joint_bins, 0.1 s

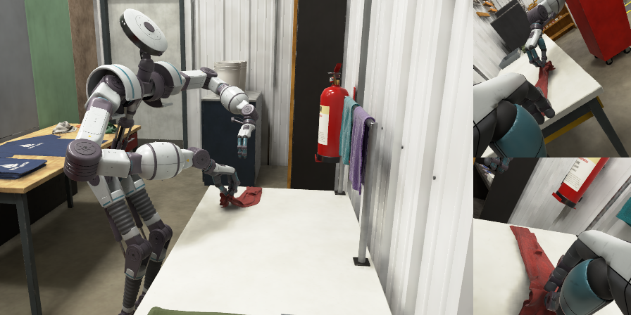R joints 65 60 -68 123 58 -35 4, 567 -98 870, 12 20 -97, 53 82 24, 0, tips 21 52 151, 28 71 154, 6 66 152. L joints 78 93 -81 122 127 -42 -73, 455 355 924, 4 -17 -98, -26 95 -17, 76, tips 21 -10 153, 30 -106 155, 6 -106 154. Torso joints 489. Base. Camera 1280 -1706 1502, -37 89 -26, 92 39 0

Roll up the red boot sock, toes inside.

127 129 128 128 129 132 126 0 128 128 128 128 128 128 128 128 128 128 128 128 128 128 128 128 164 128 128 128 128 128 128 128 128 128 128 128 128 128
